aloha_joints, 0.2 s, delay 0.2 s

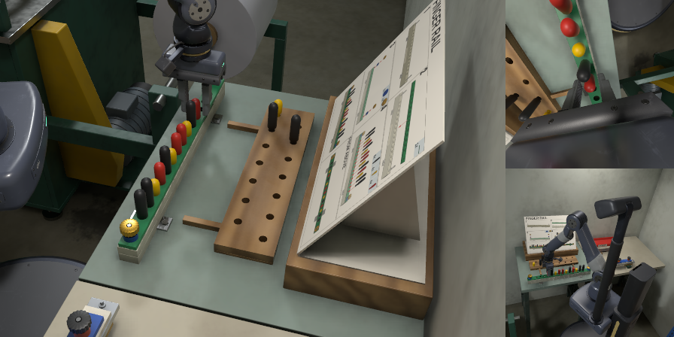R joints -17 43 99 -1 38 131, 456 118 69, 0 -1 -100, -92 40 -1, 32. Torso joints 514. Base. Camera 389 -804 745, 15 72 -67, 99 -16 4
[-0.291, 0.755, 1.720, -0.010, 0.663, 2.280, 0.29, 0.514, 0.000, 0.000, 0.000]

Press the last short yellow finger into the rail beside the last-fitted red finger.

[-0.290, 0.710, 1.703, -0.009, 0.724, 2.279, 0.29, 0.514, 0.000, 0.000, 0.000]
